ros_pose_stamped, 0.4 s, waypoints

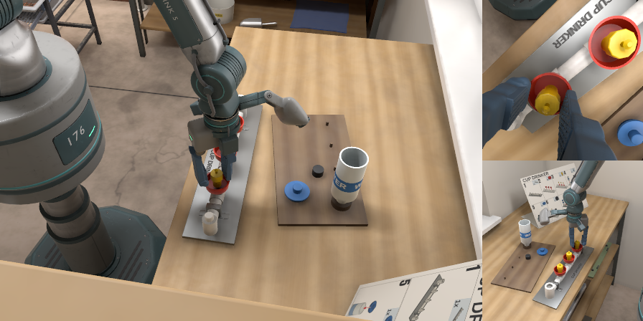R 533 -21 94, 1 -1 -100, 73 68 0, 37. Base. Camera 763 -561 795, -22 62 -75, 94 33 0
pose: {position: {x: 0.5330, y: -0.0213, z: 0.0942}, orientation: {x: 0.401, y: 0.916, z: -0.004, w: 0.005}}
gripper: {position: 0.0368}
base: {forward: 0.0000, left: 0.0000, turn_left: 0.000}

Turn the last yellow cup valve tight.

pose: {position: {x: 0.5193, y: -0.0156, z: 0.0944}, orientation: {x: -0.054, y: 0.999, z: -0.003, w: 0.003}}
base: {forward: 0.0002, left: 0.0000, turn_left: 0.000}
